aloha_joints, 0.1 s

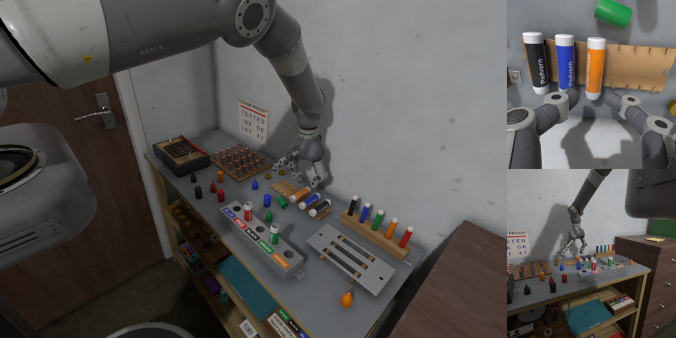R joints 13 72 21 65 -48 53 -85, 760 -41 71, 6 -8 -99, 3 100 -8, 31, tips 0 -28 176, 30 124 157, 0 26 178, -30 125 157. Torso joints 912. Base. Camera 145 -430 584, 57 61 -55, 74 -67 2
[0.224, 1.250, 0.360, 1.135, -0.844, 0.929, -1.480, 0.20, 0.000, -0.028, 0.176, 0.030, 0.124, 0.157, 0.000, 0.026, 0.178, -0.030, 0.125, 0.157, 0.912, 0.000, 0.000, 0.000]

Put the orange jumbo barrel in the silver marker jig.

[0.184, 1.331, 0.352, 0.972, -0.847, 1.073, -1.570, 0.20, 0.000, -0.027, 0.176, 0.030, 0.124, 0.157, 0.000, 0.025, 0.178, -0.030, 0.125, 0.157, 0.912, 0.000, 0.000, 0.000]
